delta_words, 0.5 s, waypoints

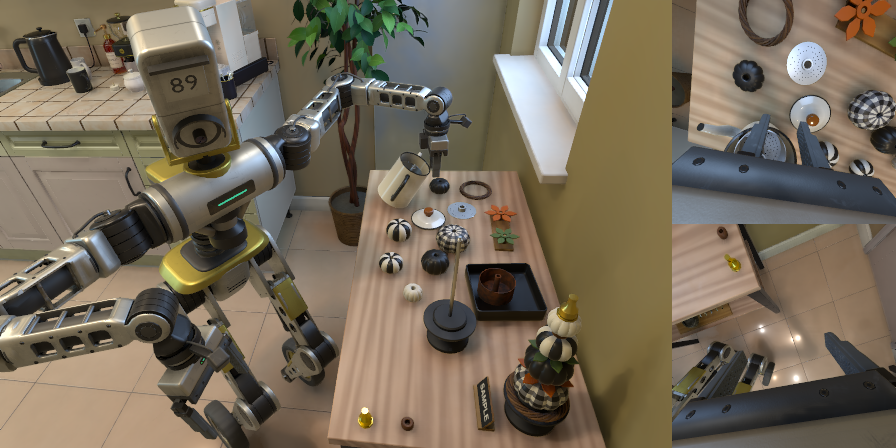R -238 667 391, 29 95 -8, -27 1 -96, 108. L 234 692 1102, 2 100 1, -2 1 -100, 39. Base. Camera 831, -5 62 78, 100 8 0

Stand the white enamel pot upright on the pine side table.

R right 1 up 1 away 1 tipaway 0 L right 81 down 72 near 29 tipnear 1 tipleft 1 close 1 B500500500
